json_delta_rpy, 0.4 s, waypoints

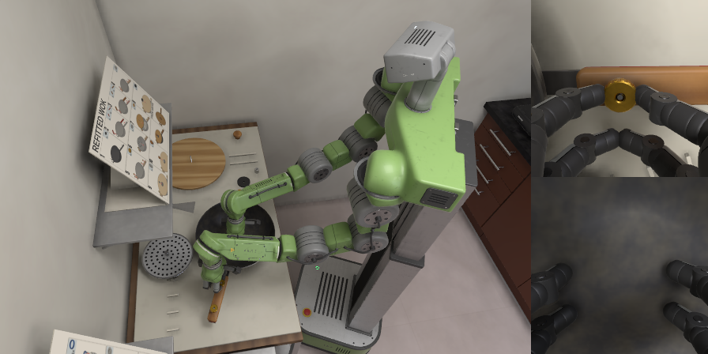R 491 149 30, 1 1 -100, -28 96 1, 70, tips 18 -43 146, 18 43 146, -18 43 146, -18 -43 146. L 486 363 102, 0 0 -100, -6 100 0, 18, tips 19 17 146, 18 -17 146, -18 -6 142, -18 6 142. Base. Camera 200 825 1327, 16 -61 -78, -96 -29 2

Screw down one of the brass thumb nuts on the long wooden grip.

{"right": {"position": {"x": -2.8, "y": -2.5, "z": -13.1}, "rotation": {"roll": -0.3, "pitch": 0.4, "yaw": 0.0}, "grip": 0.54, "thumb": {"thumb_x": -0.2, "thumb_y": -0.7, "thumb_z": 0.2}, "index": {"index_x": 0.0, "index_y": -1.9, "index_z": 0.5}, "middle": {"middle_x": 0.0, "middle_y": -1.0, "middle_z": 0.0}, "ring": {"ring_x": 0.0, "ring_y": 6.8, "ring_z": 1.3}}, "left": {"position": {"x": -5.4, "y": -15.1, "z": -1.0}, "rotation": {"roll": -0.3, "pitch": 0.2, "yaw": -53.6}, "grip": 0.02, "thumb": {"thumb_x": 0.0, "thumb_y": -12.6, "thumb_z": -5.0}, "index": {"index_x": -1.0, "index_y": 15.3, "index_z": -6.0}, "middle": {"middle_x": 0.0, "middle_y": 6.7, "middle_z": -3.9}, "ring": {"ring_x": 0.0, "ring_y": -6.6, "ring_z": -3.9}}}
